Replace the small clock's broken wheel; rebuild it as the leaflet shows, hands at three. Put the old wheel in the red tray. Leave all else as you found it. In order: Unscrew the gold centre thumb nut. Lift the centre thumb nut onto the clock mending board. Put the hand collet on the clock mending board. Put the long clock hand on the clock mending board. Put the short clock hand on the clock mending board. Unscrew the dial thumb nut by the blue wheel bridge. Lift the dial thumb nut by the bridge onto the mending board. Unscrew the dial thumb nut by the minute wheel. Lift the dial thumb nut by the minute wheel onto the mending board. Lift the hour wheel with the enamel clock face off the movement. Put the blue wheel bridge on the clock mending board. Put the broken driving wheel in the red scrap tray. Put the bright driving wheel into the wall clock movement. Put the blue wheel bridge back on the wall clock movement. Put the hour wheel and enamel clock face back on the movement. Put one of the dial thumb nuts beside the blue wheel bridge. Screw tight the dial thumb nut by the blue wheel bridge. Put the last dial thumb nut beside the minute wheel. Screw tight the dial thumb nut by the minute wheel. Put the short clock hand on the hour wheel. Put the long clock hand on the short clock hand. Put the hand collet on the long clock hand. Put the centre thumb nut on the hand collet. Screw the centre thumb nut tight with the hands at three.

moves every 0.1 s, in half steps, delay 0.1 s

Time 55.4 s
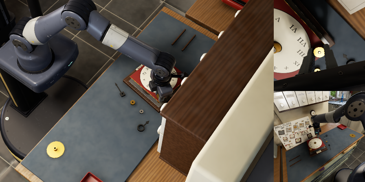C560 R529851446500600501546501411023e457761476

R499498501501384499500
R499498501499384499500
R497498500499384499500
R497498500500386497500
R497498500501384499500
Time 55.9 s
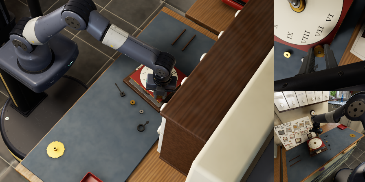C560 R529851446500600500600500501023e457761476

R497498500500384500500
R497498500499392499500
R497498500500434497500
R499498501500476500500
R499498501500496500500
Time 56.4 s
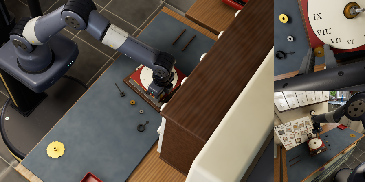C560 R529851446500600500558500581023e457761476

hold
R497498500500500500510
R497498500501500499509
hold
hold
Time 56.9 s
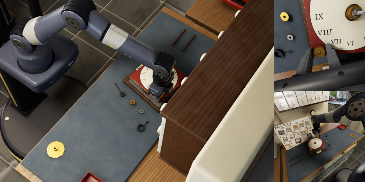C560 R529851447500600501556499583032e457761476

R497498500500508500500
R497498500500548500500
R497498500500590500500
R499498499500610500500
R499498499500612500500
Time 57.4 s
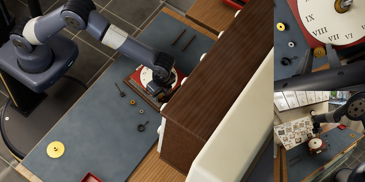C560 R529851447500600501582499558032e457760476

R497498500501614501500
R497498500501612501500
R497500500500612500500
R497500500500614500500
R499498501500614500500
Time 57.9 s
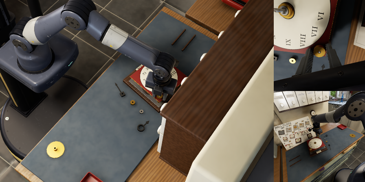C560 R529851446500600501594500466032e457761476

R497498500500612500500
R497498500501612501500
R497498500501612501500
R499498499500614500500
R497498500500614500500
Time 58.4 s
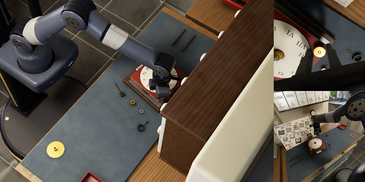C560 R529851446500600501516501401032e457761476

R497498500501612499500
R497498500500614500500
R497498500500614500500
R499498501500614500500
R497498500501612499500
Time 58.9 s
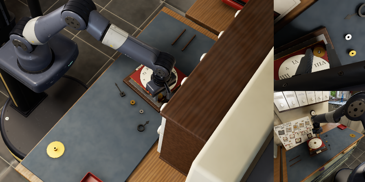C560 R529851446500600500415500448032e457761476

R499498499501612499500
R499498499500614500500
R497498500500604500486
R497498500500566500500
R497498500500524500500
